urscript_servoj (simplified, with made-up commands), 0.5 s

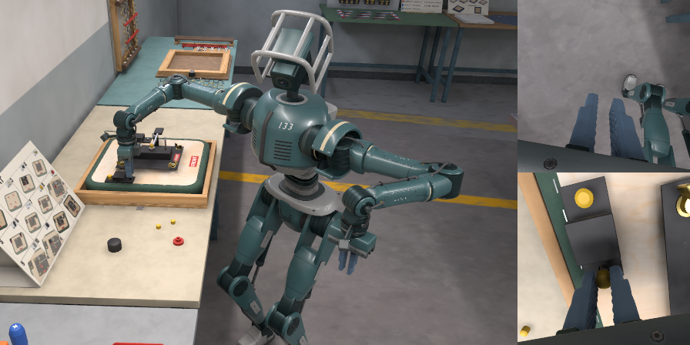R joints 76 87 -83 106 -92 83 64, 377 -459 105, 1 1 -100, -71 -71 -1, 15. L joints 72 102 -67 120 97 -94 26, 295 453 187, -1 -1 -100, 11 -99 1, 14. Torso joints 397. Base. Camera 1181 964 1030, -63 -60 -50, -71 71 4
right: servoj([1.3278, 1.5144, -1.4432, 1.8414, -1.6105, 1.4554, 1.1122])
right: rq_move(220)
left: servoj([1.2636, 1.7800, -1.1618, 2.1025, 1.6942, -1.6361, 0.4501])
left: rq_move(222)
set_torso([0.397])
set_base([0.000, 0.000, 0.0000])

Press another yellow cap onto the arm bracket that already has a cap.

right: servoj([1.2956, 1.5036, -1.4620, 1.8267, -1.6280, 1.4060, 1.1172])
right: rq_move(255)
left: servoj([1.2635, 1.7782, -1.1613, 2.1020, 1.6938, -1.6372, 0.4514])
